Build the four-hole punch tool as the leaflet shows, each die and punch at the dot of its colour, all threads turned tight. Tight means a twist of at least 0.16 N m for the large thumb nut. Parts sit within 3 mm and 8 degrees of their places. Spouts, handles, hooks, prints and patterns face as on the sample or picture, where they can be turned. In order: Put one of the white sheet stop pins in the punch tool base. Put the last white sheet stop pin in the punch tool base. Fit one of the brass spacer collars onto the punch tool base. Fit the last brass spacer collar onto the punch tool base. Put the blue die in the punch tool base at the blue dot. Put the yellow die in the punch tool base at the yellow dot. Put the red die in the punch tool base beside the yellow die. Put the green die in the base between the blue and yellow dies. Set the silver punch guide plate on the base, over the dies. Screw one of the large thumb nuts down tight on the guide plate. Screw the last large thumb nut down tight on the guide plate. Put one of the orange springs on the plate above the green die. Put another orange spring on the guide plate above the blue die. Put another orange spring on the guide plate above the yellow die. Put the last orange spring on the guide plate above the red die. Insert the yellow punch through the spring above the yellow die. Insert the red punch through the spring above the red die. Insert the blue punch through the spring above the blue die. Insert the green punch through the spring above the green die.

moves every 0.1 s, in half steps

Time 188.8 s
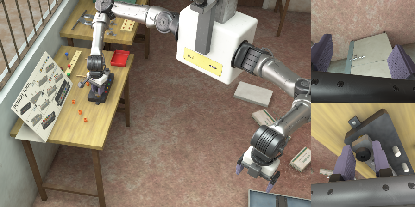C544 R429837622500600501411500546032e440756695 L580747424500600500578500438094e632714486

R500500500500392500500
R500500500498392499500
R500500500498392499500
R500500500500392500500
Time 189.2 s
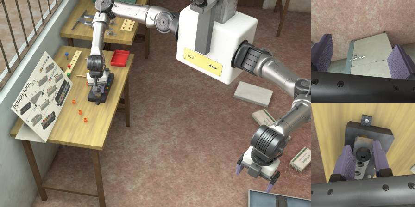C544 R429837622500600500403500477032e440756695 L580747424500600500578500438094e632714486

R500500500502392501500
R500500500500392500500
R500500500500392500500
R500500500500392500500
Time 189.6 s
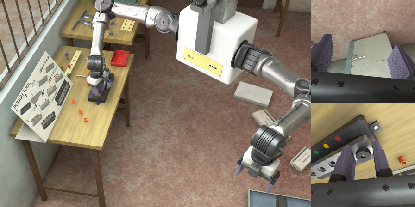C544 R429837622500600500449500414032e440756695 L580747424500600500578500438094e632714486

R500500500500392500500
R500500500500392500500
R500500500500394500500
R500500500500392500500
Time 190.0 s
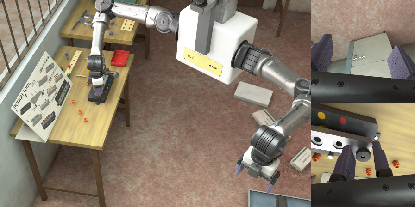C544 R429837622500600500536500407032e440756695 L580747424500600500578500438094e632714486

R500500500500392500500
R500500500500396500500
R500500500500414500500e495492496
R500500500500438500500
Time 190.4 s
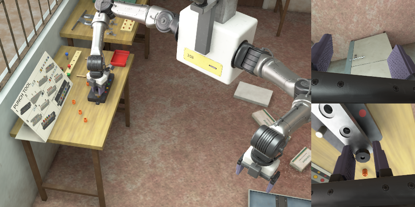C544 R430837622501600500585500447032e439755695 L580747424500600500578500438094e632714486

R498498499499466502500
hold
hold
R500500500500502500468
hold
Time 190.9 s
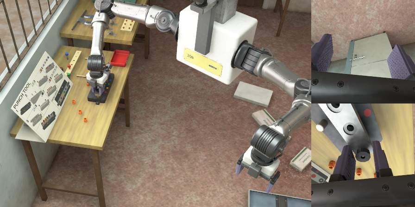C544 R429837622500600500591500460032e439755695 L580747424500600500578500438094e632714486

hold
hold
hold
hold
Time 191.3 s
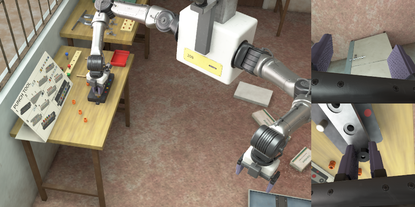C544 R429837622500600500591500459021e439755695 L580747424500600500578500438094e632714486

R500500500500502500500
R500500500500522500500
R500500500500546500500
R500500500500574500500
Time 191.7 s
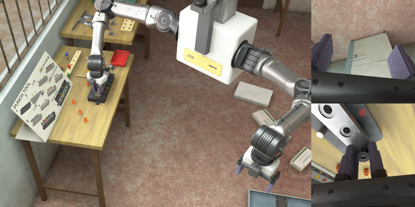C544 R429837622500600500579500439021e439755695 L580747424500600500578500438094e632714486

R500500500500596500500
R500500500498606499500
R500500500498608499500
R500500500500608500500
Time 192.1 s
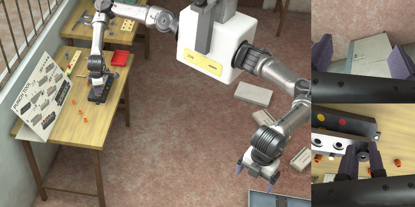C544 R429837622500600500523500403021e439755695 L580747424500600500578500438094e632714486

R500500500500608500500
R500500500498608499500
R500500500498608499500
R499500502500608500500
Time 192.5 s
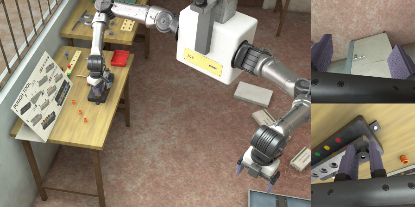C544 R429837622500600500437500422021e439755695 L580747424500600500578500438094e632714486

R499500502500608500500
R499500502500608500500
R499500502500608500500
R501500503500608500500
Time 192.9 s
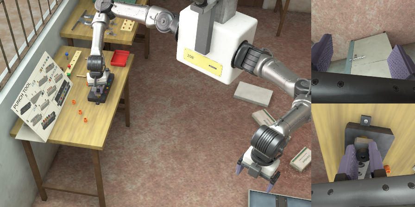C544 R429837622500600500400500491021e439756695 L580746424500600500578500438094e632714486

R501500503500608500500
R501500503500608500500
R501500503500608500500
R501500503500608500500
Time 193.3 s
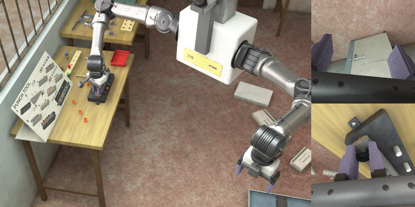C544 R429837622500600500425500566021e439756695 L580746424500600500578500438094e632714486

R502500501500608500500
R502500501500608500500
R502500501500608500500
R502500501500608500500
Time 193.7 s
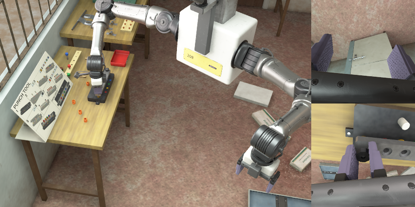C544 R429837622500600501496499600021e439756695 L580747424500600500578500438094e632714486

R502500501500608500500
R502500501500608500500
R502500501500608500500
R502500501500608500500
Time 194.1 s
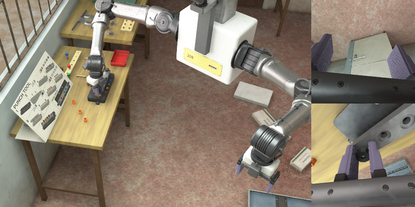C544 R429837622500600500569500572021e440756695 L580747424500600500578500438094e632714486

R502500501500606500500
R502500501500586500500
R502500501500562500500
R502500501500534500500
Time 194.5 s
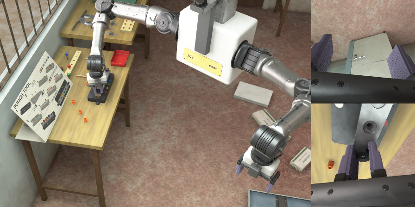C544 R429837622500600500597500523021e440756695 L580747424500600500578500438094e632714486

hold
hold
R501500498500500500511
hold
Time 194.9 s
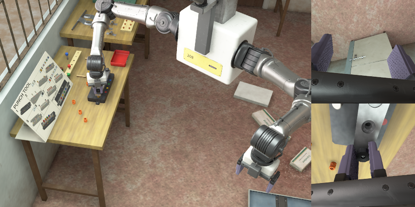C544 R429837622500600500598500521021e440756695 L580747424500600500578500438094e632714486

hold
hold
R500500500
hold
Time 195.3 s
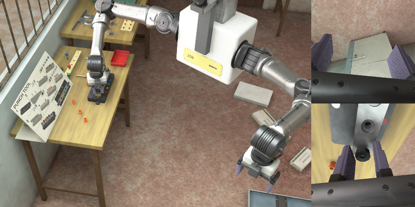C544 R429837622500600500598500521032e440757695 L580747424500600500578500438094e632714486

R499500502500496500500
R500500500500478500500
R500500500500454500500
R500500500500424500500
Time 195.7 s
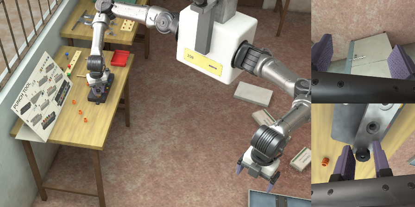C544 R429837622500600500590500544032e440756695 L580747424500600500578500438094e632714486

R500500500500404500500
R500500500500394500500
R500500500499392502500
R500500500499392502500
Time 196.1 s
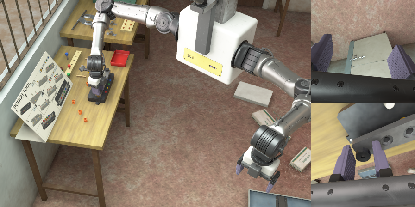C544 R429837622500600500532500595032e440756695 L580747424500600500578500438094e632714486

R500500500500392500500
R500498500500392500500
R500498500500392500500
R500500500500392500500
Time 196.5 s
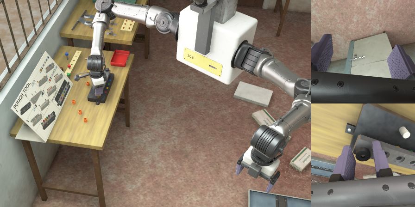C544 R429837622500600500454500589032e440756695 L580747424500600500578500438094e632714486

R500502500500392500500
R500500500500392500500e496490498
R500500500500392500500
R498498499499392502500
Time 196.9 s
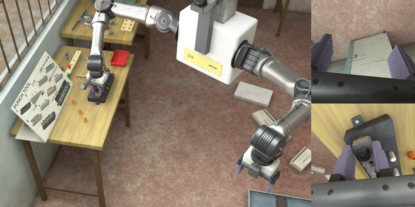C544 R429837622500600500404500527032e439755695 L580747424500600500578500438094e632714486

R502500501500392500500
R502500501500394500500
R500500500500394500500
R498500499500392500500
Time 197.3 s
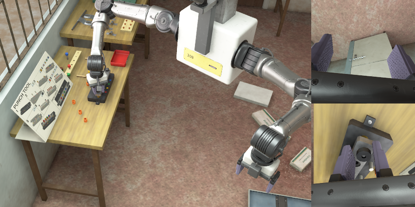C544 R430837622500600500409500459032e439755695 L580747424500600500578500438094e632714486

R498500499500390500500
R500500500500392500500
R500500500500392500500
R500500500500392500500
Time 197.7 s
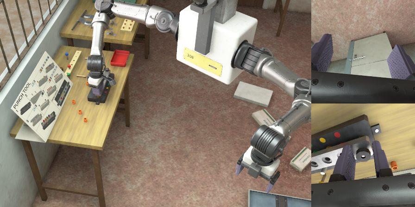C544 R429837622500600500477500403032e439755695 L580747424500600500578500438094e632714486

R500500500500392500500
R500500500500394500500
R500500500500394500500
R500500500500392500500
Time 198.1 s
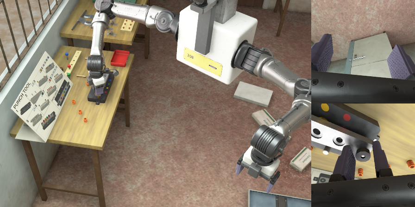C544 R429837622500600500554500416032e439755695 L580747424500600500578500438094e632714486

R500500500500394500500
R500500500500414500500
R500500500500438500500
R500500500500466500500
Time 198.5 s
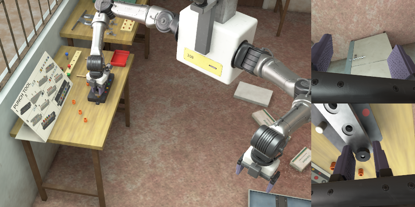C544 R429837622501600500591500458032e439755695 L580747424500600500578500438094e632714486

hold
hold
R500500500500502500468
hold
hold
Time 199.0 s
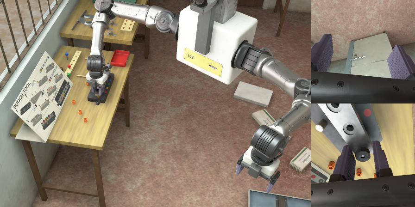C544 R429837622501600500591500460030e439755695 L580747424500600500578500438094e632714486

hold
hold
hold
R502500501500502500500
R502500501500522500500
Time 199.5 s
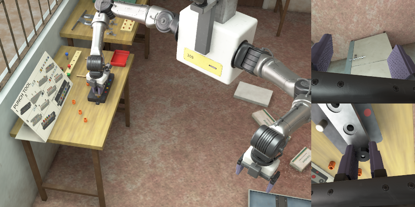C544 R429837622500600500591500459021e439755695 L580747424500600500578500438094e632714486

R502500501500546500500
R502500501500574500500
R502500501500596500500
R502500501500606500500
